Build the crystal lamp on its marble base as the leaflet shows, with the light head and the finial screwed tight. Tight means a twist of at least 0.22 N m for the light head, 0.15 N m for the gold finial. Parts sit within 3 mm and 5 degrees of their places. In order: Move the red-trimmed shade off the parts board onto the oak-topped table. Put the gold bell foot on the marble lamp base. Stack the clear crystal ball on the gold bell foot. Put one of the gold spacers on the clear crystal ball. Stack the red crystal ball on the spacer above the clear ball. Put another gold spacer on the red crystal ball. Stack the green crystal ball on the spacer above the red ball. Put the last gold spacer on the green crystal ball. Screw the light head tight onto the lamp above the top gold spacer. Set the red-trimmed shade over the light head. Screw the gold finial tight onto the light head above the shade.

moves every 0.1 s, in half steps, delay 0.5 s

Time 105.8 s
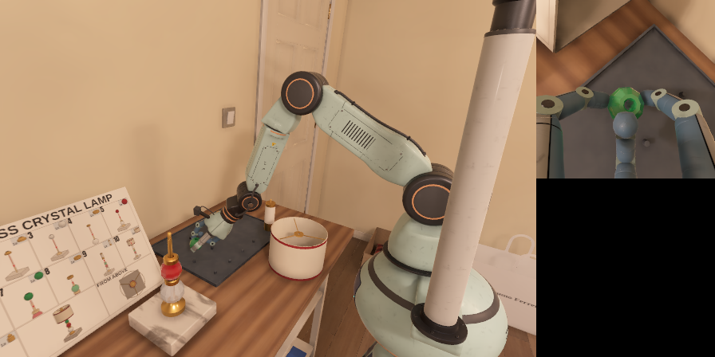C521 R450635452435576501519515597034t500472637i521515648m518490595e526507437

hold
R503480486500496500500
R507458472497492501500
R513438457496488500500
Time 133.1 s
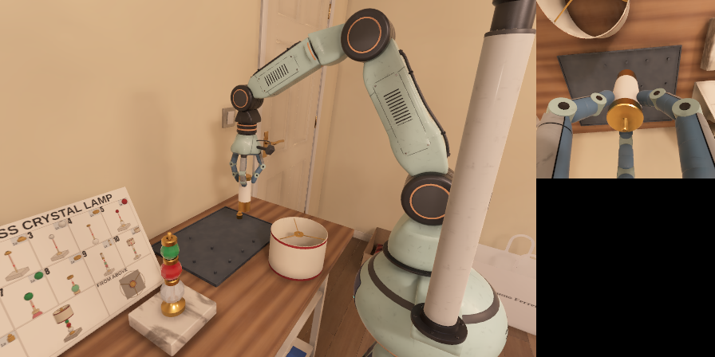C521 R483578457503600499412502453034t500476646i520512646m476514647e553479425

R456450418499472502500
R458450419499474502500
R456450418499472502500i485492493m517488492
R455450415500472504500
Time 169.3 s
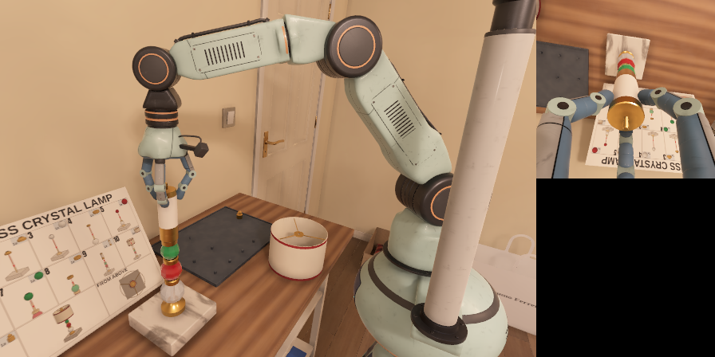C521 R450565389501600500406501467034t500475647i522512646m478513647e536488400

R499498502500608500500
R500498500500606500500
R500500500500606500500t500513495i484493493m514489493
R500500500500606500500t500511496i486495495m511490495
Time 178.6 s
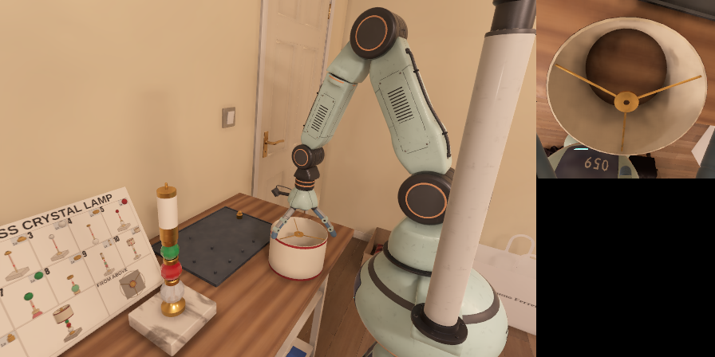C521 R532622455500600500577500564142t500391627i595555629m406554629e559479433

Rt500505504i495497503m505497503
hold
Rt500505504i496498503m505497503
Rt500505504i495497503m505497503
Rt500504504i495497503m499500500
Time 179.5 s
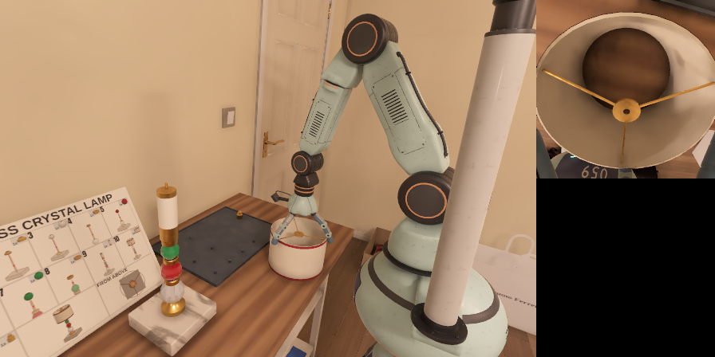C521 R532624455500600500577500564142t500397632i590552633m412550634e557480435

Rt500507504i488493508m509495507
R500498500500498500500t500510505i486492508m513493508
R500486500500494500500
R500468500500490500500t500509505
R501440498500482500500i489493507m511494507
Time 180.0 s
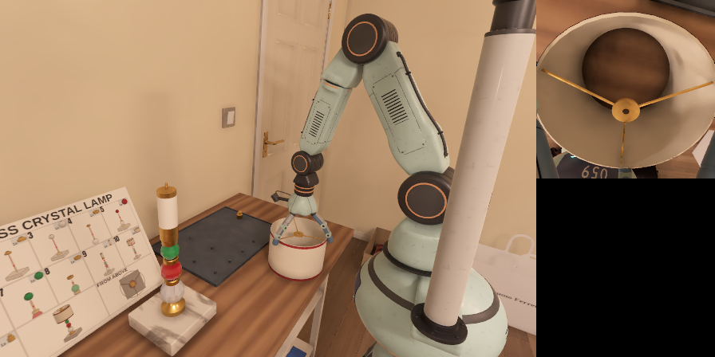C521 R532624455500600500577500564142t500402635i587550635m412551634e557480435

R497418496500474500500
R491404491500470500500m510494507
R483402485501466498500
R474404476499464497500
R465406467498464499500
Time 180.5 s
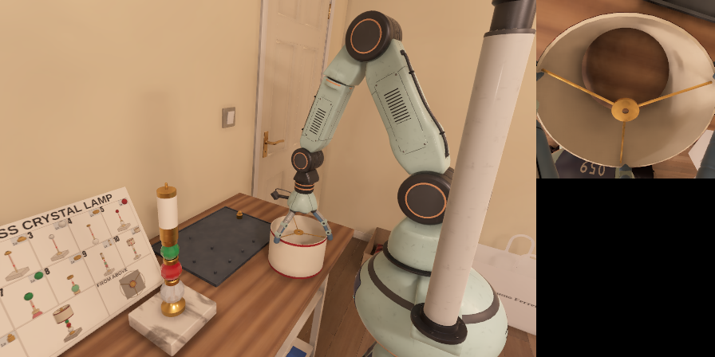C521 R532619455500600500573500568142t500403636i586550635m413550635e562476430

R456414458498466499500
R450422452498466499500
R448426452498466499500
R445426450500464500500
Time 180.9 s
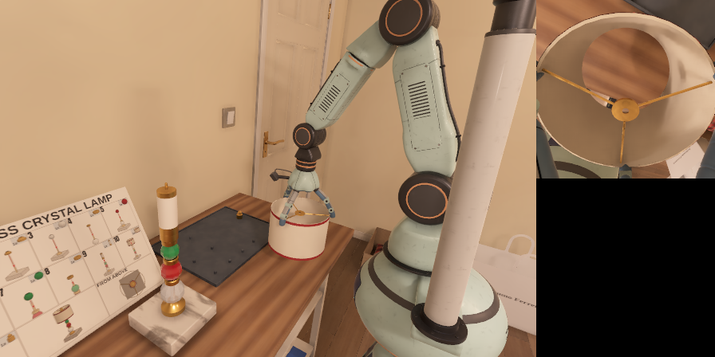C521 R529598453500600501554499584142t500403636i586550635m413550635e576468418

R443426449499464502500t499510505i490494507m510493507
R444428447497464501500
R446428448498464499500
R446428448498464499500
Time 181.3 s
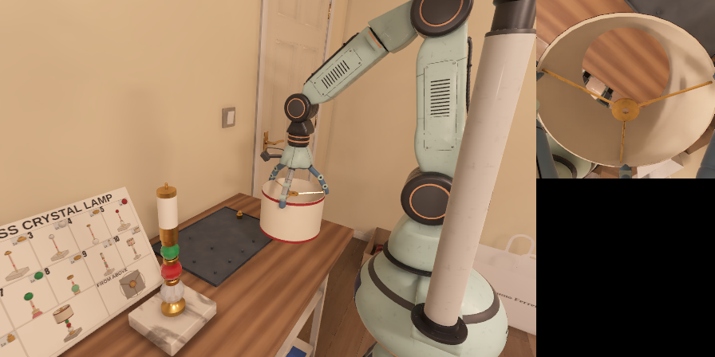C521 R520580444500600500531499595142t500403636i586550635m413550635e584466411

R444426447497464501500
R446426448497464501500
R445426450498464499500
R446428451500466500500
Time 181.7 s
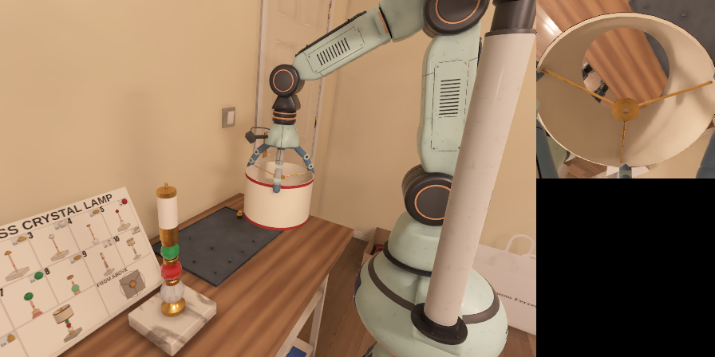C521 R507562431500600501500499600142t500403636i586550635m413550635e584466409

R446428448499466502500
R444430447497464501500
R433440446498464499500t499510505i490493506m509492506
R422454445500466500500
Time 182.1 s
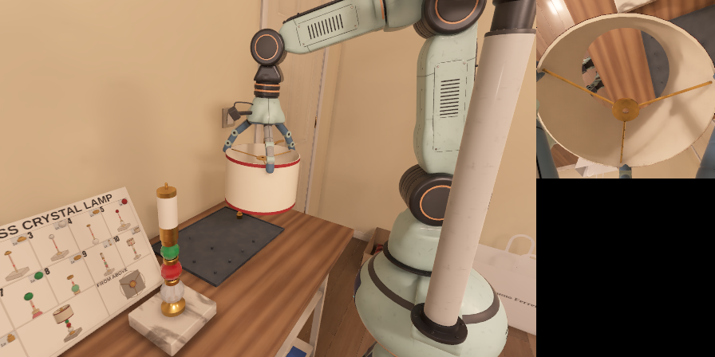C521 R496547421500600500476500597142t500403636i586550635m413550635e580467408

R415474446500468500500
R410490448499468502500
R411512451499468502500
R415532455500466500500
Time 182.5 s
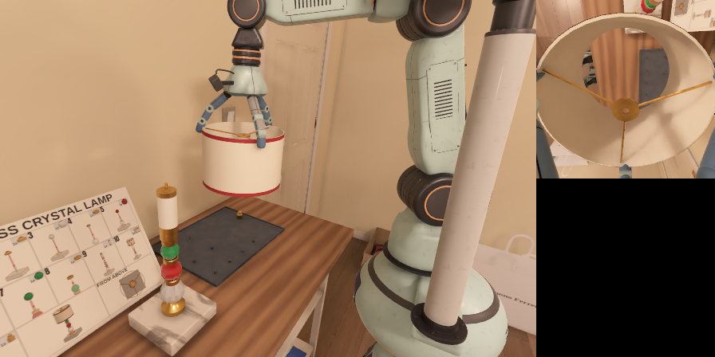C521 R482530408500600500448500585142t500403636i586550635m413550635e569469407

R428556461500466500500t499510505i491493506m510493507
R444574469499468502500t499510505
R468572484499472502500t499510505i492493506
R486560493499478502500t498510505
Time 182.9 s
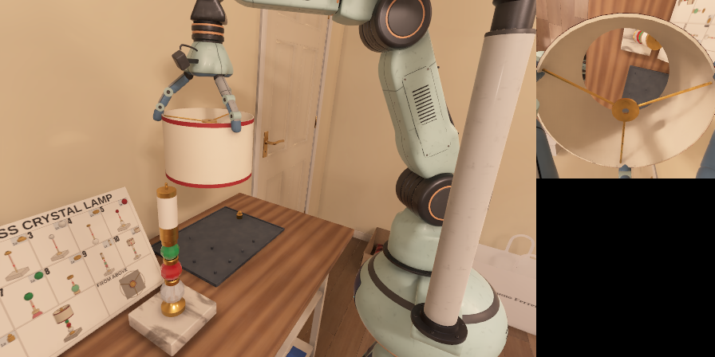C521 R465527397500600500431500572142t500403636i586550635m412549635e549478403

R496536498499486502500t498510505
R500516500499492502500t498510505
Rt498510505
Rt498510506
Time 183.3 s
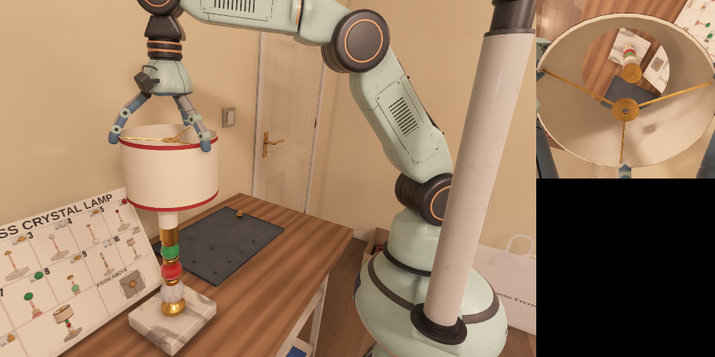C521 R451540389501600500415501553142t500403636i586550635m413550635e537487399

R502500501t498510506
Rt498510506
Rt498510505
R500502500t498511505
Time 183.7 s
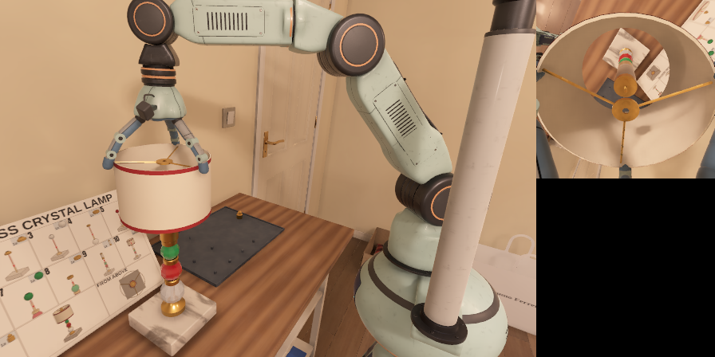C521 R450547389500600500410500544142t500403636i587550635m413550635e537487400

R500520500t498511505
R500540500t498510505
R500546500t498510505
R500542500t498510505
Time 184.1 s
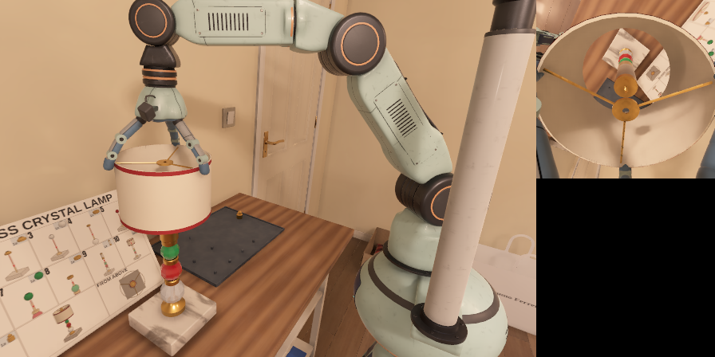C521 R450547389500600500410500544142t500403637i587550635m413550635e537487400

R500530500t498510505i492493506
R500520500t498510505
R500518500t498510505
R500518500t498510505
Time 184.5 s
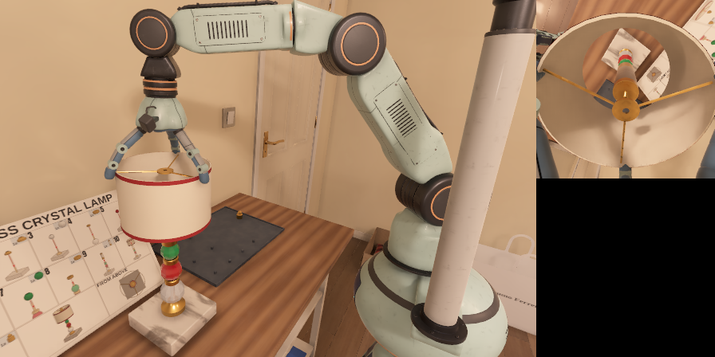C521 R450554389500600500410500544142t500403637i587550635m413550635e537487400

R500512500t498510505
Rt498510505
Rt498510505m509492507
Rt498510505
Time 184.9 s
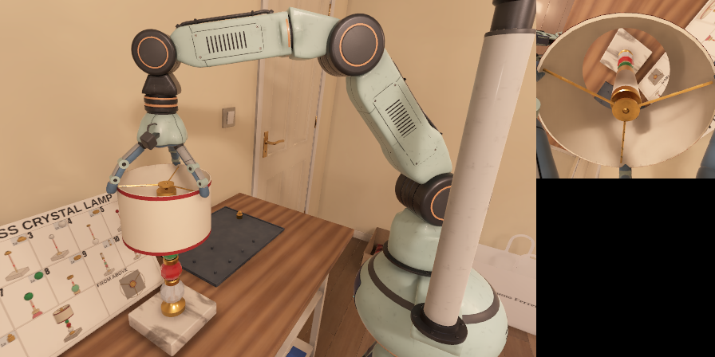C521 R450560389500600500410500544142t500403637i587550635m413550635e536487400

Rt498508504i493495504m507494505
Rt499503502i498498502m503498502
R500494500t500499499i501501499m499500499
R500476500t500497497i503502498m497502498
R502458501t500495496i505503497m495503497
R502456501t500490492i508504495m493504495
R500464500i506503496
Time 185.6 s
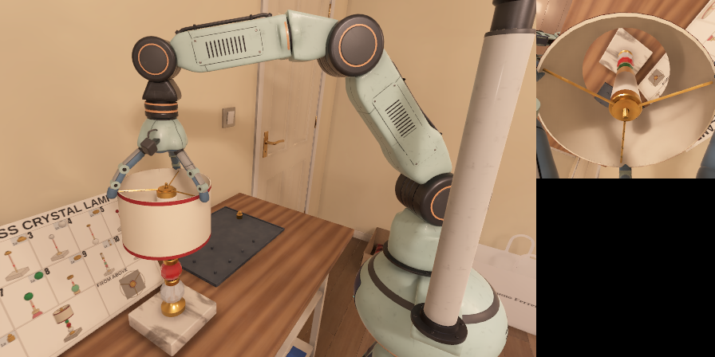C521 R450561389500600500410500544142t500403636i587550634m413550635e536487400

R498476499
hold
hold
hold
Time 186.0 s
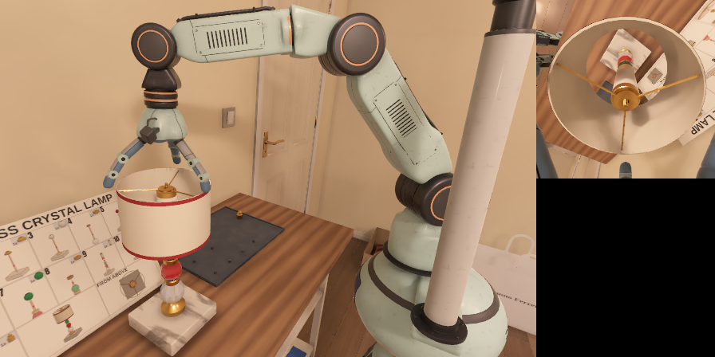C521 R451554389500600500410500544142t500397632i593554631m407553631e537487400

hold
R501492512t500511509i489494507m510494507
R504484529500502504500t500512510i488493508m511494508
R506484555500506504500t500512510i490494507m511494508
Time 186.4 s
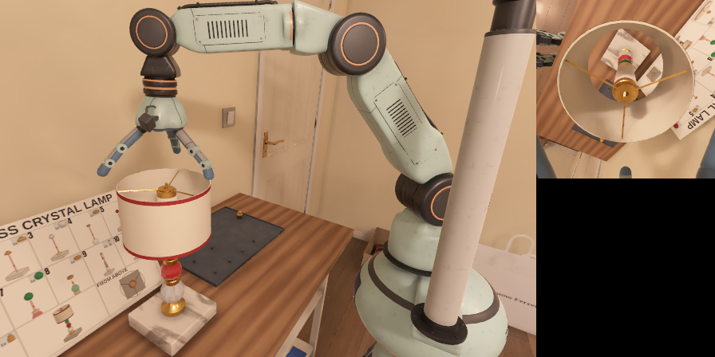C521 R450551389500600500410500544142t500391627i596555629m405555629e537487400

R510490579501508503500t500511508i490495507m509495507
R511500595500510500500t500511508i490494508m512493509
R512512600500510500500t500511507i490495507m511494508
R516522602501510498500t500510505i491495506m511494506
R518528598502508496500t500509503i491495504m511494503
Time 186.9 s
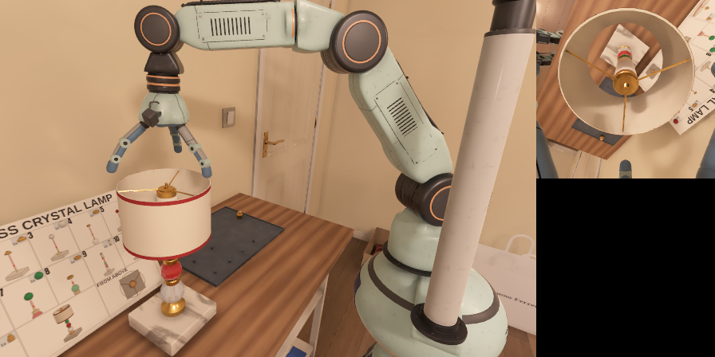C521 R451549397498600500412498547142t500404638i584548637m416549637e539485402

R517534596502508496500t500507501i491495502m510494501
R517540596501508498500t500505500i490494501m511493500
R519544592499506497500t500504500i489494500m510494500
R519546590500504496500t500508500i490494500m511494500
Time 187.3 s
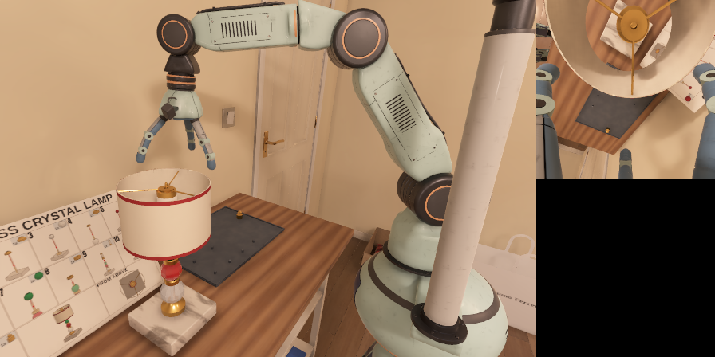C521 R454552419498600500415499553142t500417646i573542645m428541646e542483410

R519552590502504496500t500510500i490494500m511494500
R520554586501504498500t500509500i490494500m511494500
R520556584499504497500t500508500i490494500m511494500
R520556584t500507500i490494500m511494500
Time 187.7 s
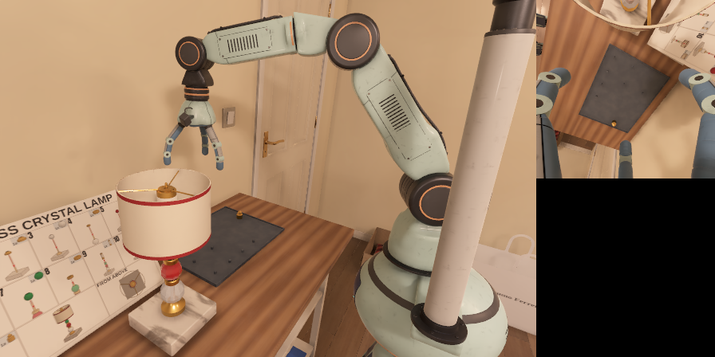C521 R458561440501600499418501557124t500425647i560535647m442533646e542485418

R520562586499502497500t500508500i490494500m511494500
R520562581t500509500i490494500m510494500
R520564580t500510500i490494500m510494500
R522564576500502500500t500510500i490494500m510494500
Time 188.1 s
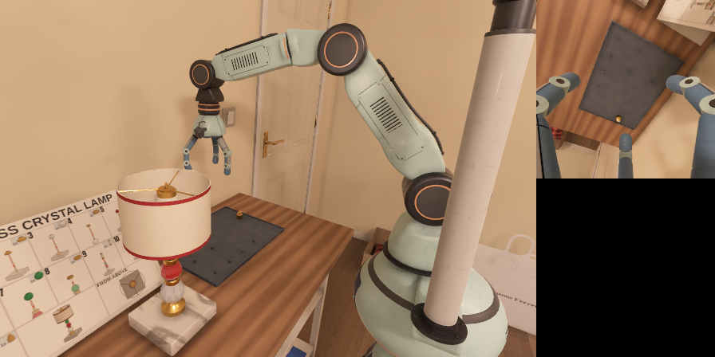C521 R462573459503600498420503559097t500437647i548528647m455526646e540488427

R520566575t500509500i490494500m510494500
R520570577500500500500t500511500i489494500m504497500
R519568574t500512500i495497500m504497500
R520572572t500513500i495497500
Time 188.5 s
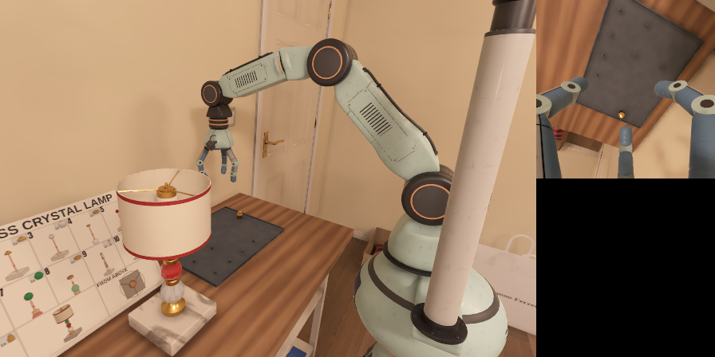C521 R466585475504600498420505560075t500447647i538522647m466520647e537495437

R518572572t500513500
R519574570t500508497i488493496m511494496
R519576570501500503500t500504500i499500500m501500500
R516576571503500504500t500501500
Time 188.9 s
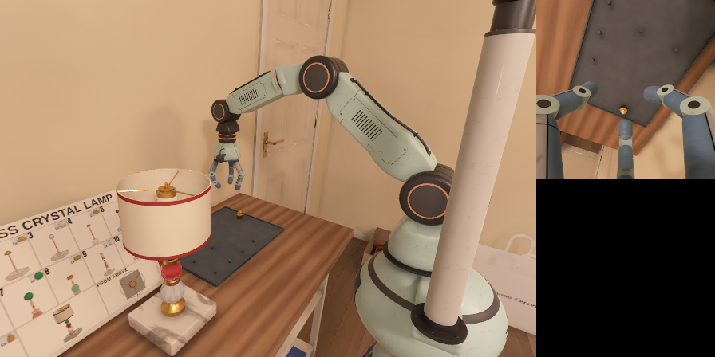C521 R471600492504600497420506560051t500460647i526515647m474515647e534505448

R513574567504502504500
R512572562504502504500
R507556548i501500500
R503536530504500502500
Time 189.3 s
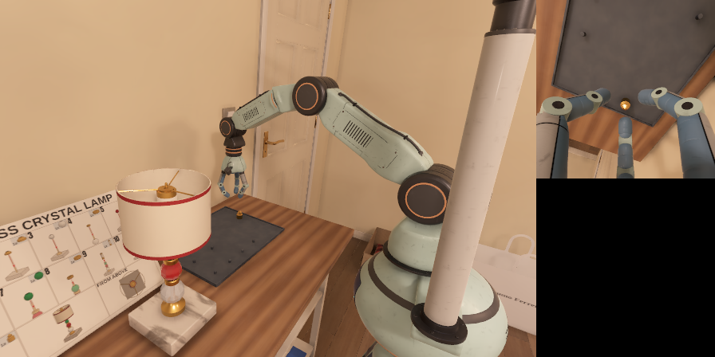C521 R475616507504600496420505560032t500472646i519511645m481511645e533517458

R502520519504500502500
R501514512504500502500
R499506506
R499502502
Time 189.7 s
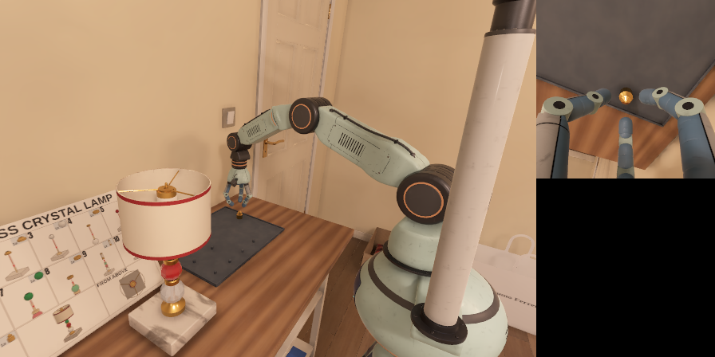C521 R477632521501600498421502561038t500472646i523514647m477514646e533532466

hold
hold
R501514498
R501530498
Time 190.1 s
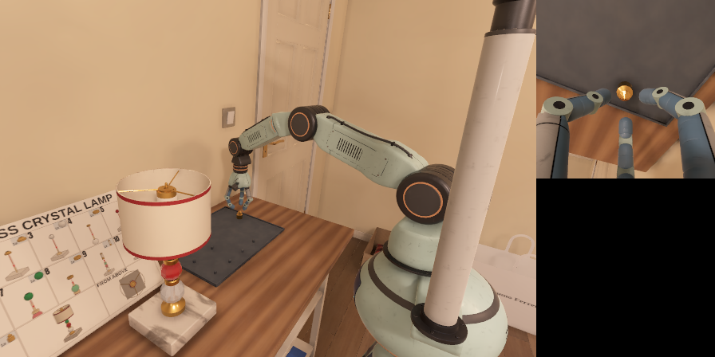C521 R477634523501600500421500561038t500472646i524514646m477514646e533535467

R501540498
R501540498
R501534498
R500522500
R500510500
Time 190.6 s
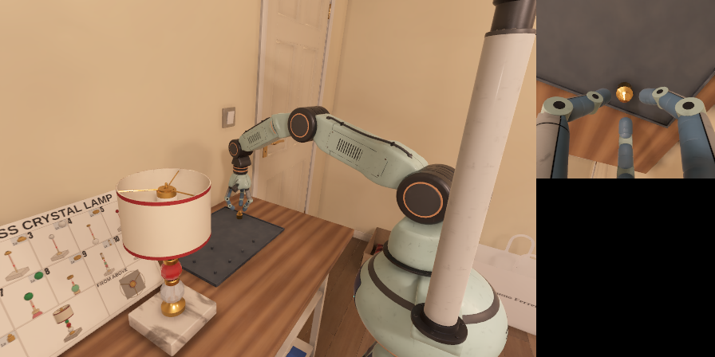C521 R477639523501600500421501561038t500472646i524514646m477514646e532537468

hold
hold
R500500500
Rt500505500i496498500m504498500
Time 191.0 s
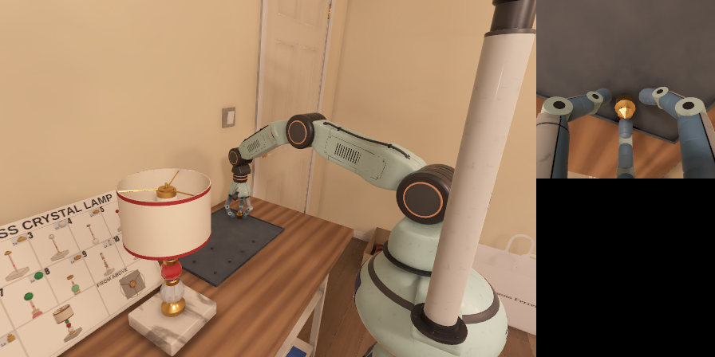C521 R477645523501600500421500561038t500472646i524514646m477514646e532541468

hold
Rt500505500i496498500m504498500
Rt500505500i496498500m504497500
Rt500505500i496498500m504497500
Rt500505500i496497500m504497500
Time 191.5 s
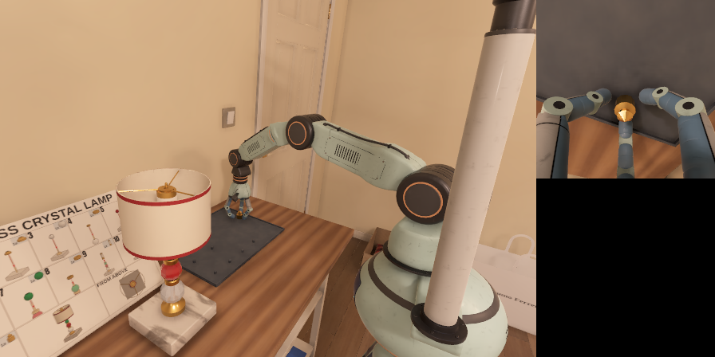C521 R477645523501600500421500561037t500473646i523513646m477513646e532541468

Rt500501500i496497500m501500500
Rt500501500i499500500m501499500
Rt500506497i493496496m508495496
Rt500511495i487493493m514492493
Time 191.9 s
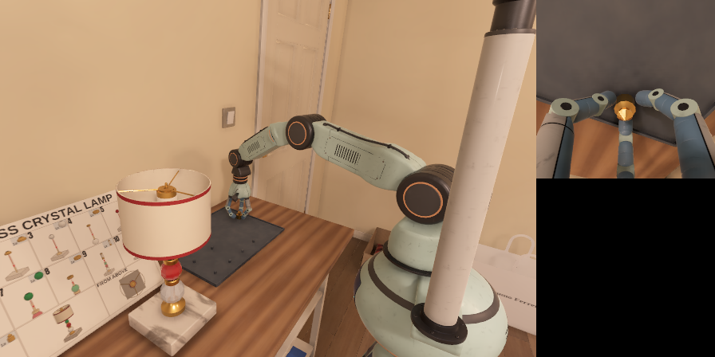C521 R477645523501600500421500561025t500480647i518511647m482510647e532541468

R500498500t500511495i487492493m515492492
R500476500m514492493
R499452497499498502500m513492493
R496428485500494500500
R494412468498490499500
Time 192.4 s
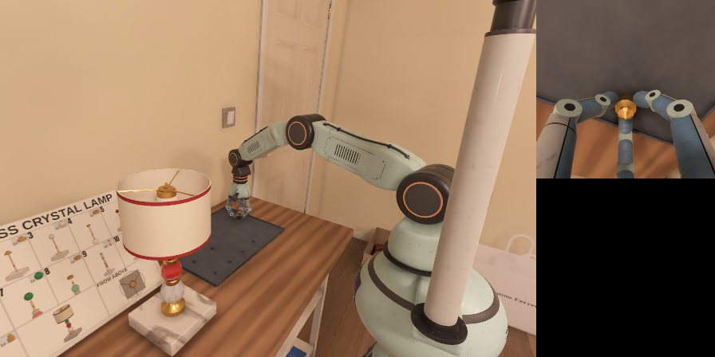C521 R477645523501600500421500561021t500482646i516509646m484509647e532541468

R489408454498486499500t500511495i487493493m514492493
R486410444499484497500t500512495i486492492m515491492
R485416436497482496500t500513494i484491491m517490491
R484420434497480496500t500515493i483490490m518489489
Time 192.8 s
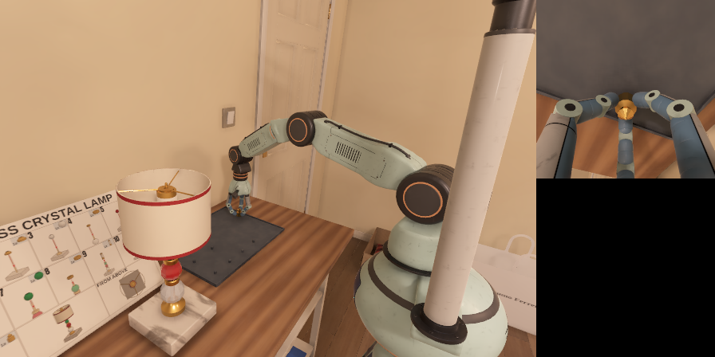C521 R477638522500600500420500560020t500482646i516509646m484509646e533533467

R484422429497478496500
R483426427496478498500
R483428427496478498500t500514493
R482428424497476496500
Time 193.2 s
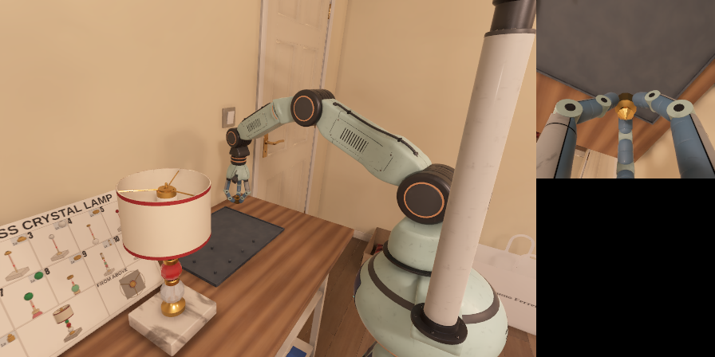C521 R474617510501600500413501550020t500483646i515509646m484509646e534517459

R482432424497476496500
R481432421496474498500
R481434421498474499500
R481434421498474499500
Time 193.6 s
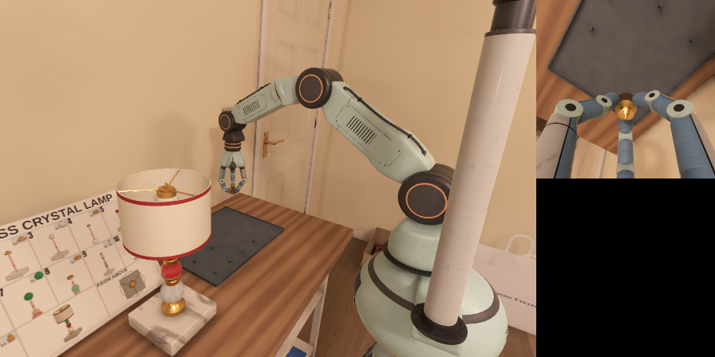C521 R471602496502600499407503536019t500483646i515509646m484509646e535504448

R480436419498472499500
R480436416499472502500
R481440417499472502500
R482440415499470502500
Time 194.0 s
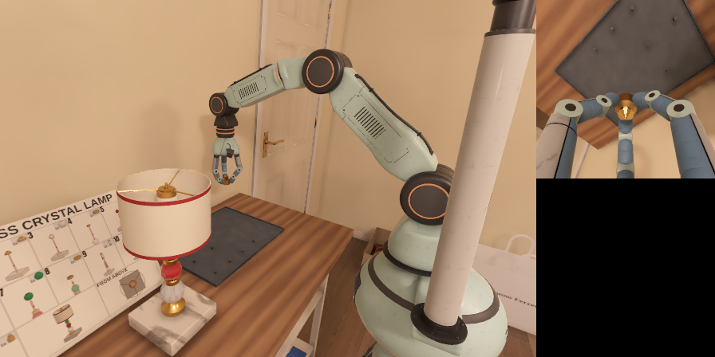C521 R467587479504600498402504518019t500483646i515509646m484509646e537495438

R480442416499470502500
R480442414499472502500
R481444412499472502500
R481446412499470502500
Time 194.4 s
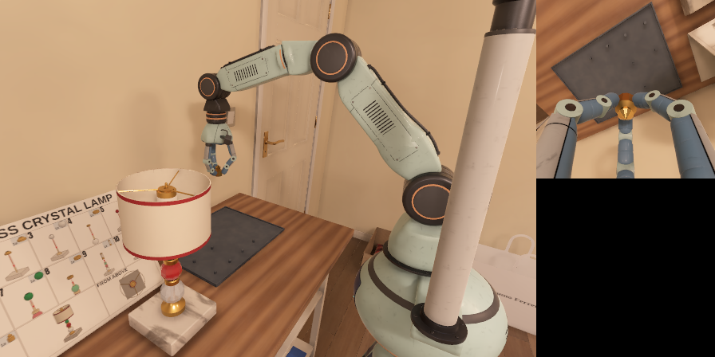C521 R463573461504600499400504497019t500483646i515509646m484509646e540489428

R480450411500470504500
R481454410500472504500
R481454408500472504500
R480458407500472504500
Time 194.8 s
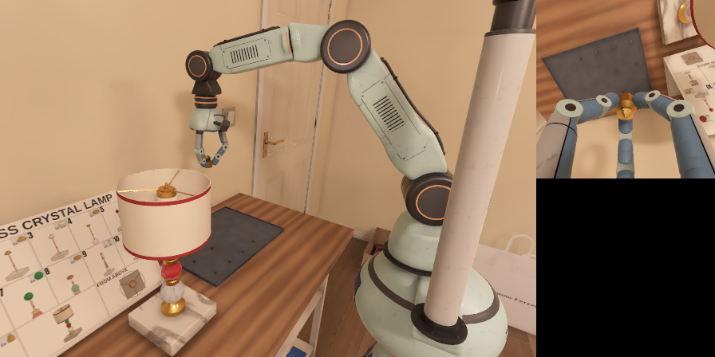C521 R459560442502600500403502475019t500483646i515509646m484509646e542485419

R478462406498472504500
R479470404498472504500
R478486406498474504500
R479500409499476502500
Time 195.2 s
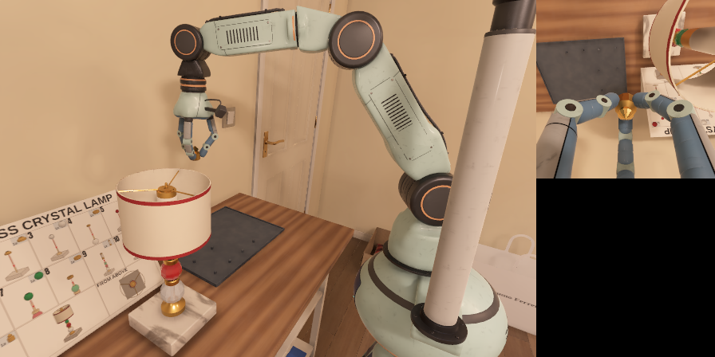C521 R455549423500600501411500454019t500483646i515509646m484509646e542483411

R484516438499484497500
R491524469500490496500
R495524488500496496500
R497518496500498496500
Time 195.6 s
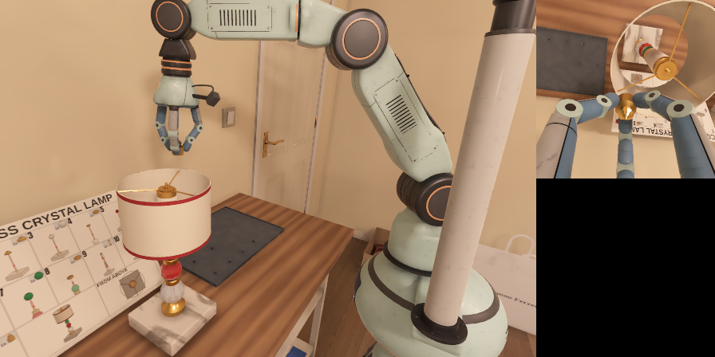C521 R450542402496600500423497437019t500483646i515509646m484509646e539485404

hold
hold
hold
hold
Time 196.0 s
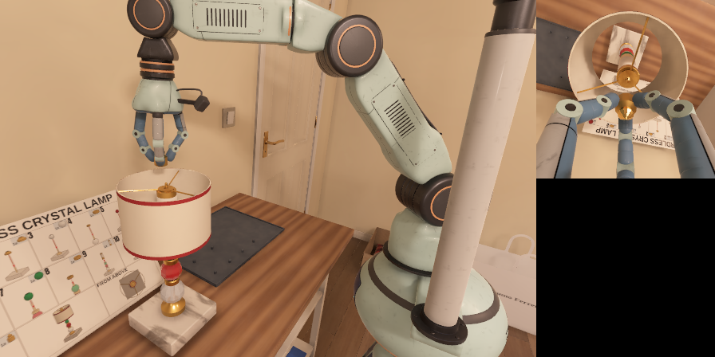C521 R448545390498600500430499428019t500483646i515509646m484509646e535489400

hold
R511514496
R519526494
R515526496
R507522499
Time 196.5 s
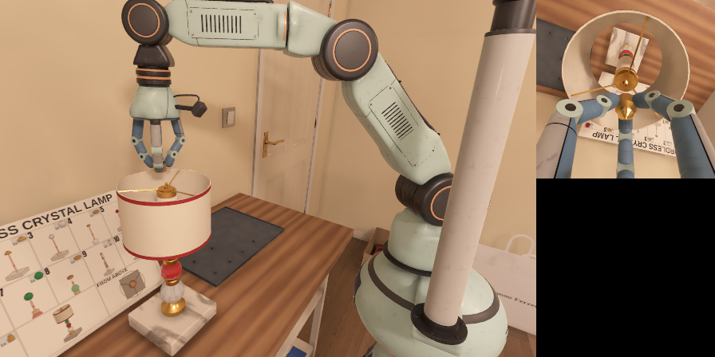C521 R448547390500600500431500428019t500483646i515509646m484509646e534489399

R503520499
R500516500
R500512500
R500512500
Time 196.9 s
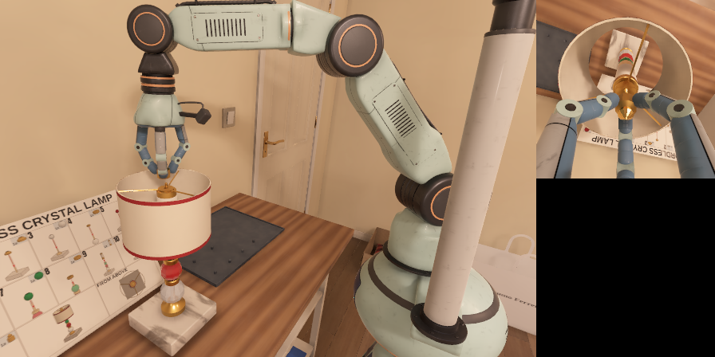C521 R450552389500600500431500428019t500483646i515509646m484509646e537487400

hold
hold
R500504500500516500500
R500502500500536500500
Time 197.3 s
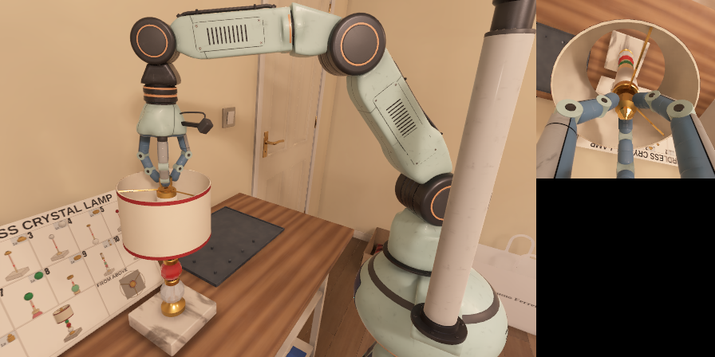C521 R450555389500600500431500428019t500483646i515509646m484509646e537487400

R500502500498564499500
R500502500498590499500
R500502500500602500500
R501502498500602500500
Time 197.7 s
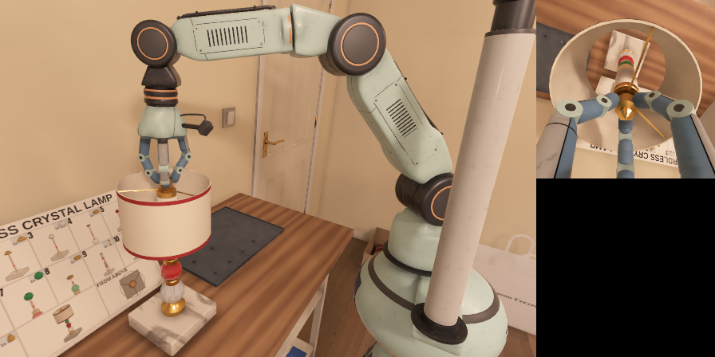C521 R450555389500600500428500431019t500483646i515509646m484509646e537487400

R498502499500604500500
R498502499500604500500
R500502500500604500500
R500502500500604500500
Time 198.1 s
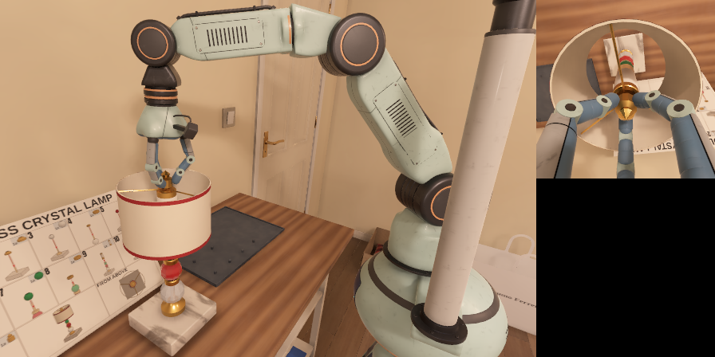C521 R450555389500600500400500493019t500483646i515509646m484509646e537487400

R498502499500602500500
R498502499500602500500
R498502499500604500500
R498502499500602500500
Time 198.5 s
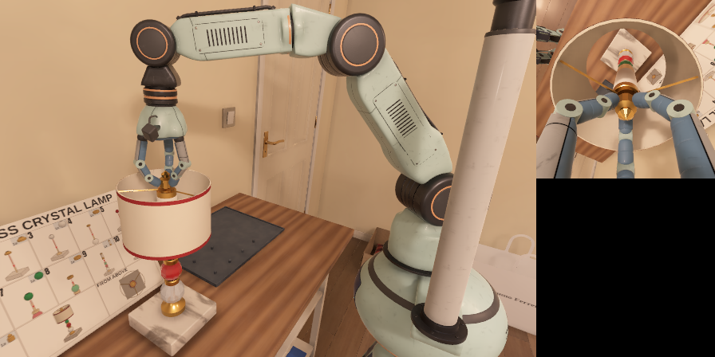C521 R450555389500600500425500566019t500483646i515509646m485509646e537487400

R500502500500602500500
R500502500500600500500
R498502499500602500500
R498502499500604500500
